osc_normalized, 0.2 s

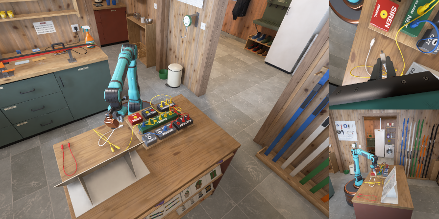R 606 -128 147, -10 7 -99, 54 84 0, 12. Base. Camera 1442 -65 979, -71 20 -67, 23 97 4

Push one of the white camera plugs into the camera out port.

[0.110, 0.130, 0.063, -0.068, -0.196, 0.402, 1.00, 0.000, 0.000, 0.000]
